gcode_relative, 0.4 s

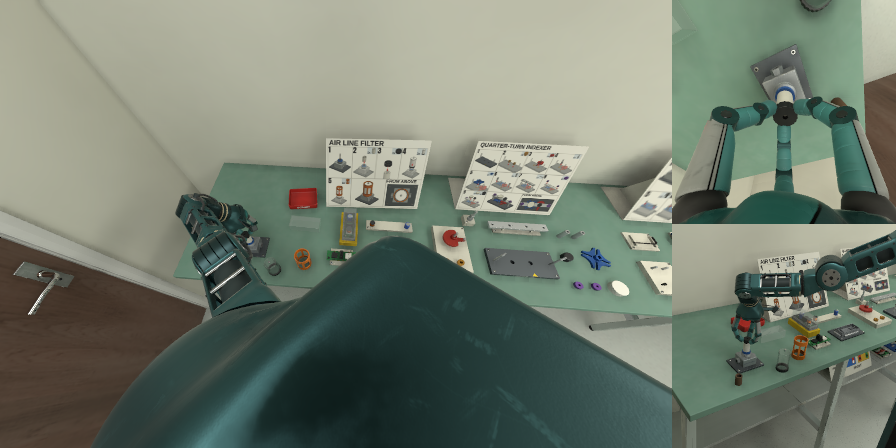R 576 -168 966, 0 0 -100, 37 93 0, 24, tips 0 -19 152, 19 11 152, -18 10 152. Base. Camera 67 -54 1718, 29 -40 -87, -81 -59 0

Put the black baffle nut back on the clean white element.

G91 G1 X0.0 Y0.0 Z0.0 A0.0 B-0.1 C-0.9 S9.7
M100 (thumb) 0.0 -7.3 3.4
M100 (index) 8.2 4.5 4.4
M100 (middle) -7.6 4.2 4.2
